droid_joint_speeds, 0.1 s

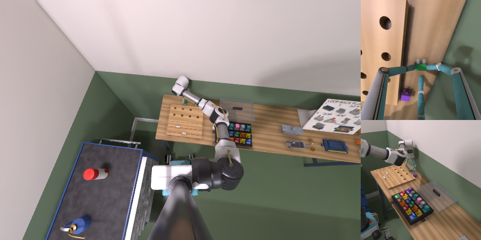R joints 60 12 -74 69 53 -95 79, 650 -76 8, 1 -17 -98, 90 -43 8, 33, tips 0 -22 199, 21 12 199, -19 11 199. Torso joints 470. Base. Camera 35 -5 1113, 36 0 -93, -1 -100 0

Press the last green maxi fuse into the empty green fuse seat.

[0.00, 0.00, 0.00, 0.00, 0.00, 0.00, 0.00, 0.86, 0.000, 0.031, -0.009, -0.032, -0.017, -0.005, 0.026, -0.016, -0.010, 0.000, 0.000, 0.000, 0.00]
